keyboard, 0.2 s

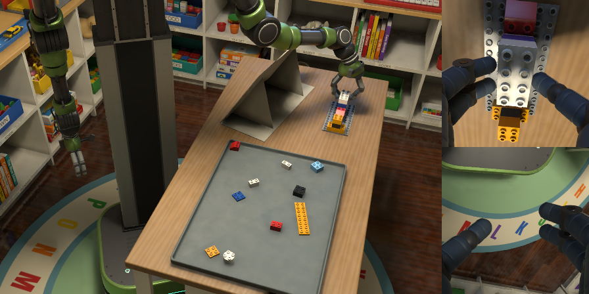R -520 1362 1438, 16 92 -35, 40 -39 -83, 45, tips 0 -32 145, 12 30 147, -12 30 147. L 479 1118 1603, -3 100 0, 94 3 -34, 33, tips 0 24 143, 12 -26 146, -12 -26 146. Base. Camera 1989, 1 65 76, 100 -1 0

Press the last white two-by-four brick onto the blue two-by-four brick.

L> r12 s1 z8 thumb 0 5 2 index 0 -4 0 middle 0 -4 0
